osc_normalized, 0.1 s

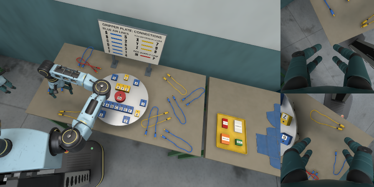R 409 -86 994, -17 -3 -99, -20 98 1, 83, tips 19 -49 131, 19 50 132, -19 51 132, -19 -51 131. L 452 226 1017, 2 -4 -100, -70 -72 1, 28, tips 18 22 131, 19 -22 131, -19 -22 131, -19 22 131. Base. Camera -54 -470 1939, 41 -10 -91, -10 -99 7

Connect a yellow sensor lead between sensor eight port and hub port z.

[-0.040, 0.042, -0.049, 0.010, -0.011, 0.197, -0.15, 0.000, 0.022, 0.001, 0.000, -0.018, 0.000, 0.000, -0.020, 0.000, 0.000, 0.018, 0.000, -0.042, -0.026, -0.005, -0.014, 0.008, -0.055, 0.51, 0.000, 0.000, 0.000, 0.000, 0.000, 0.000, 0.000, 0.000, 0.000, 0.000, 0.000, 0.000, 0.000, 0.000, 0.000]
